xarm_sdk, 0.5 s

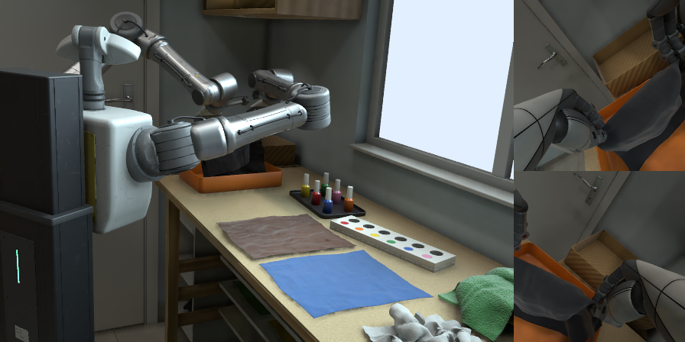R 712 -93 154, 0 0 -100, 48 88 0, 0, tips 19 50 133, 24 65 134, 6 57 138, -12 55 132. L 541 -19 138, 0 0 -100, -48 -88 0, 1, tips 20 -56 132, 25 -71 135, 7 -77 134, -11 -71 131. Base. Camera -911 -1016 517, 84 47 -25, 50 -86 5
right.set_servo_cartesian([711.5, -93.4, 154.1, 179.9, 0.2, 151.2])
right.set_gripper_position(0)
right.move_thumb(18.6, 50.3, 133.2)
right.move_index(24.4, 65.2, 134.2)
right.move_middle(6.3, 57.4, 138.4)
right.move_ring(-11.5, 54.7, 131.7)
left.set_servo_cartesian([540.7, -18.9, 138.0, -179.9, 0.0, -28.8])
left.set_gripper_position(11)
left.move_thumb(19.6, -56.2, 132.0)
left.move_index(24.6, -70.5, 135.1)
left.move_middle(6.7, -76.9, 134.2)
left.move_ring(-11.2, -71.3, 131.4)
base.move(0.0, 0.0, 0.0)

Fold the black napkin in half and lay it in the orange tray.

right.set_servo_cartesian([701.5, -108.9, 188.9, 180.1, -0.1, 149.6])
right.move_thumb(19.6, 61.3, 129.2)
right.move_index(24.1, 62.3, 133.3)
right.move_middle(5.8, 47.3, 132.9)
left.set_servo_cartesian([536.6, -25.4, 154.8, -180.1, -0.2, -30.4])
left.set_gripper_position(0)
left.move_thumb(19.6, -62.9, 128.9)
left.move_index(23.6, -65.4, 133.7)
left.move_middle(6.7, -76.8, 134.3)
left.move_ring(-11.2, -71.2, 131.4)
base.move(0.0, 0.1, 0.0)
